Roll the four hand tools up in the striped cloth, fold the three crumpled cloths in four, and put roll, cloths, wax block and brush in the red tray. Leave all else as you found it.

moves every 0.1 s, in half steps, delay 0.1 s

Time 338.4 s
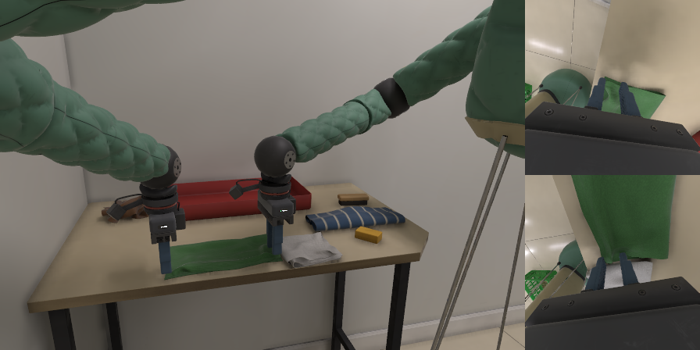C516 R508597445500600500471500596026e599518529 L451597426500600500471500596026e442485314

R504476501 L502476500
R502490500
hold
hold
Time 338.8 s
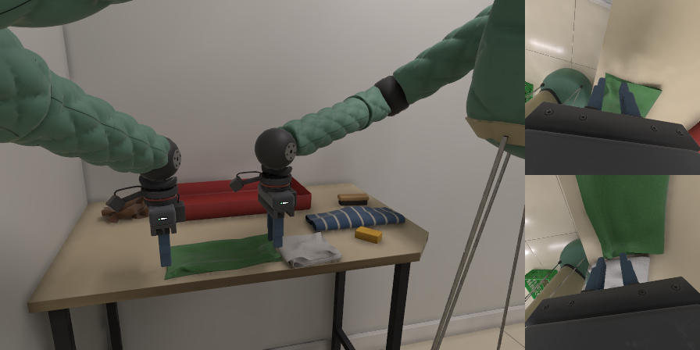C516 R508594445500600500471500596026e599517530 L451595426500600500471500596026e442484313

hold
hold
hold
R502496498
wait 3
R493496505500494500500 L502496498500508500500
R484492509500484500500 L505494497500516500500
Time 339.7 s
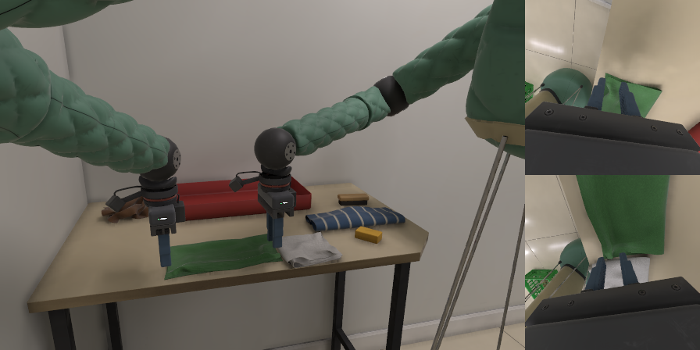C516 R508594445500600500470500595026e599517530 L451595426500600500472500596026e442484313

R476490512500476500500 L503492494500524500500
R469488515500472500503 L503492494500532500503
R464488518500468500500 L503492492500536500500
R464488520500468502500e468470496 L505492493500536500500
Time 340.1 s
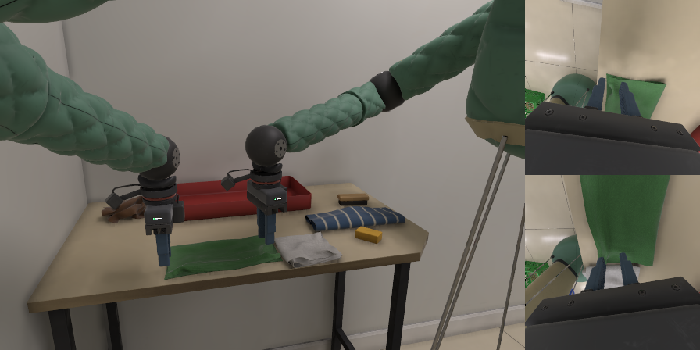C516 R501593448500600500453500588027e594512530 L451594425500600500492500600026e442483312

R462486518500468502500 L505492493500536502500
R465486516500468500500 L505492495500536502500
R464488518500468500500 L503492494500534500500
R464488518500468500500 L503492492500534500500
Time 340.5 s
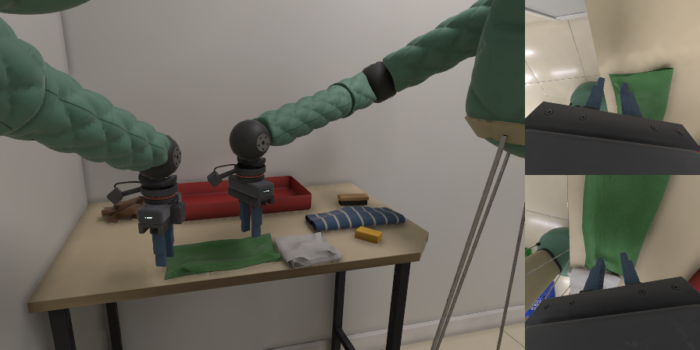C516 R493590452500600500432500573029e588506530 L452593424500600500520500598029e442481311

R464486518500468500500 L503492492500536500500
R464486518500468500500 L503492494500536500500e494492509
R464488518500468502500 L503492494500534500500
R464488518500468502500 L505490495500534500500
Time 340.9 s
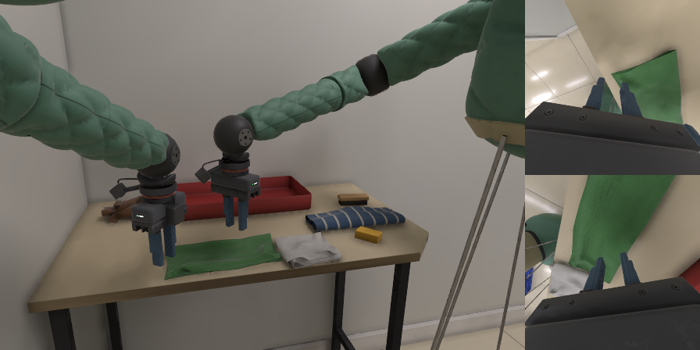C516 R484588457501600500416500554029e583501528 L452592423500600500546500589029e442479310

R464490510500470500500e465482479 L505494495500534500500
R463496503500470500503e460486473 L504498499500534500503
R460504497500470500500 L504502503500534500500
R459508491500470500500 L505506507500534498500
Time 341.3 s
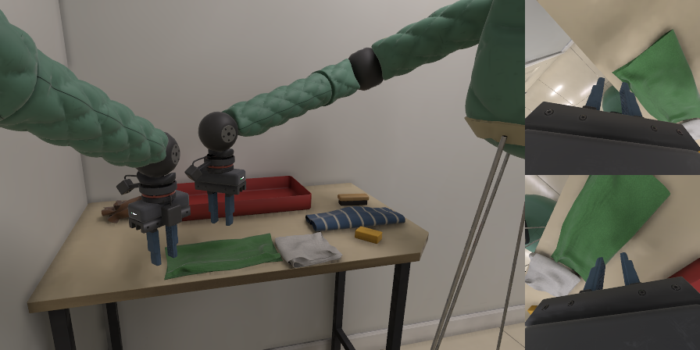C516 R475588459501600500406501533032e576498524 L452591422500600501567499574032e442478310

R457510488500470500500 L504506509500532498500
R457510488500470500500 L506506509502532498500
R459510489500472498500 L507506507502532498500
R461508489500472498500 L505506507502532500500
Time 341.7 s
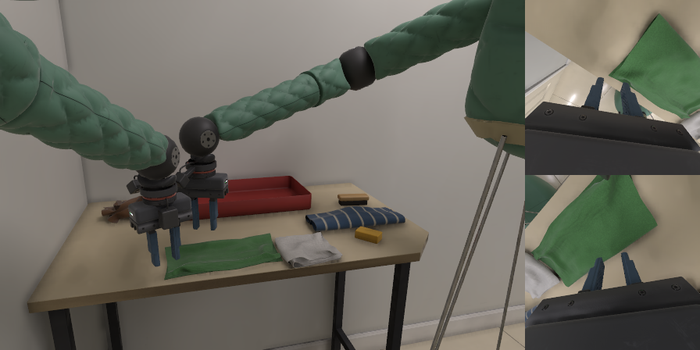C516 R465591456502600500401502510032e568498516 L453594424502600501584497555032e441479312

R460508487500470500500 L504504509502532500500
R460510487498470500500 L504504509500532498500
R459510489498472500500 L505504505500526498500
R459508489500472500500e458506442 L505502505500518500500
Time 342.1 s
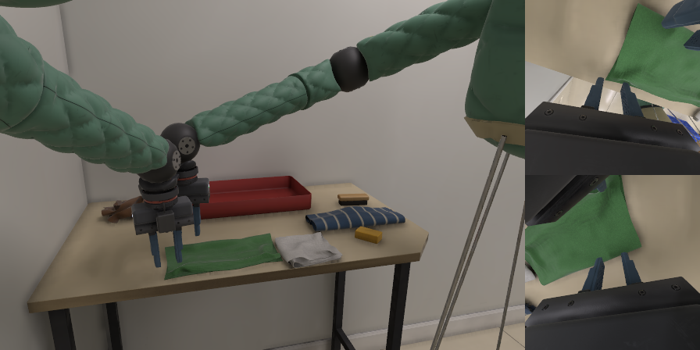C516 R456594453504600499401503488032e561499507 L453595426504600501594496533032e441480314

R469506490500476500500e463502449
R479502494500484500500 L502496500500502500500
R491498496500492502500
hold
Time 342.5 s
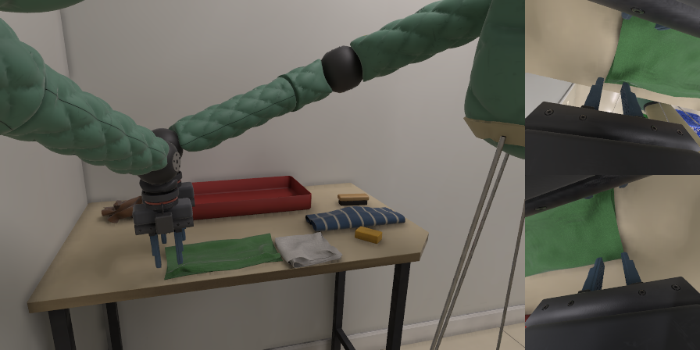C516 R449595451504600500404504473032e556498502 L453596426504600501596496527032e441480315

hold
hold
R500508498500502500500 L502508500502502500500
R496520497500504500503 L502518500502504500503
